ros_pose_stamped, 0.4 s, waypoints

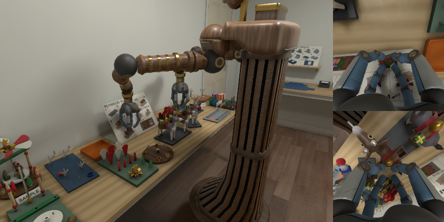R 419 57 218, 0 0 -100, 100 9 0, 29, tips 0 -25 179, 23 0 178, 1 23 178, -24 0 179. L 627 374 111, -1 0 -100, -65 76 0, 34, tips 0 27 178, 27 0 179, 0 -26 178, -26 0 179. Base. Camera -379 1232 711, 58 -73 -35, -79 -62 -2
right_pose: {position: {x: 0.4194, y: 0.0565, z: 0.2180}, orientation: {x: 0.675, y: 0.738, z: 0.002, w: 0.001}}
right_gripper: {position: 0.0290}
right_thumb: {thumb_x: 0.0000, thumb_y: -0.0252, thumb_z: 0.1790}
right_index: {index_x: 0.0228, index_y: -0.0001, index_z: 0.1780}
right_middle: {middle_x: 0.0009, middle_y: 0.0233, middle_z: 0.1781}
right_ring: {ring_x: -0.0241, ring_y: 0.0004, ring_z: 0.1790}
left_pose: {position: {x: 0.6273, y: 0.3744, z: 0.1114}, orientation: {x: 0.344, y: -0.939, z: 0.000, w: 0.004}}
left_gripper: {position: 0.0336}
left_thumb: {thumb_x: 0.0000, thumb_y: 0.0269, thumb_z: 0.1783}
left_index: {index_x: 0.0268, index_y: 0.0002, index_z: 0.1787}
left_middle: {middle_x: -0.0001, middle_y: -0.0264, middle_z: 0.1784}
left_ring: {ring_x: -0.0262, ring_y: 0.0003, ring_z: 0.1786}
base: {forward: 0.0000, left: 0.0000, turn_left: 0.000}

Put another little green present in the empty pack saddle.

right_pose: {position: {x: 0.5208, y: -0.0675, z: 0.2340}, orientation: {x: 0.784, y: 0.621, z: -0.003, w: 0.001}}
right_gripper: {position: 0.0287}
right_thumb: {thumb_x: 0.0000, thumb_y: -0.0252, thumb_z: 0.1786}
right_index: {index_x: 0.0233, index_y: 0.0000, index_z: 0.1785}
right_middle: {middle_x: -0.0001, middle_y: 0.0238, middle_z: 0.1791}
right_ring: {ring_x: -0.0243, ring_y: 0.0004, ring_z: 0.1789}
left_pose: {position: {x: 0.6279, y: 0.3737, z: 0.1118}, orientation: {x: 0.344, y: -0.939, z: -0.001, w: 0.004}}
left_gripper: {position: 0.0341}
left_thumb: {thumb_x: 0.0000, thumb_y: 0.0270, thumb_z: 0.1783}
left_index: {index_x: 0.0271, index_y: 0.0002, index_z: 0.1784}
left_middle: {middle_x: -0.0001, middle_y: -0.0268, middle_z: 0.1785}
left_ring: {ring_x: -0.0265, ring_y: 0.0003, ring_z: 0.1787}
base: {forward: 0.0000, left: 0.0001, turn_left: 0.000}
